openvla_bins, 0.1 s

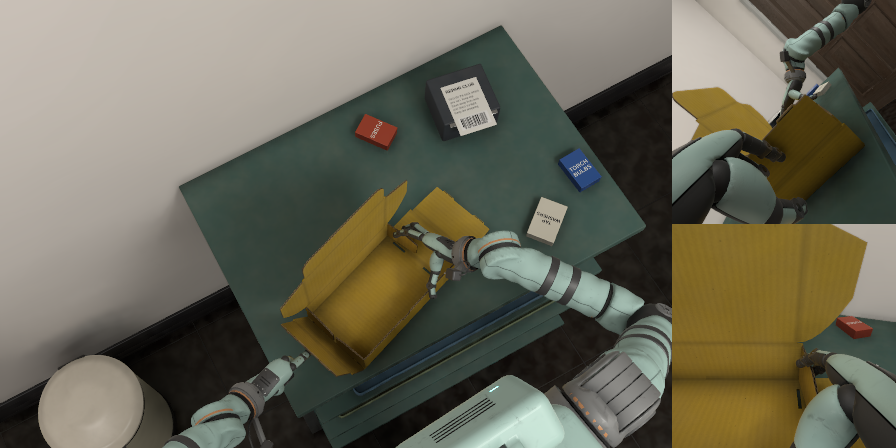R 143 83 1716, -52 60 60, -42 -80 43, 81, tips 15 -32 88, 19 109 90, 0 111 90. L -76 262 1625, 30 3 95, -54 83 15, 19, tips 12 -28 104, 18 -86 105, 4 -34 54. Base. Camera 2469, -5 -36 -93

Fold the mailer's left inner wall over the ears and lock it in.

128 128 128 128 128 128 255 128 128 128 128 128 128 128 128 128 140 115 128 132 131 127 61 128 128 128 128 128 128 128 128 128 128 128 128
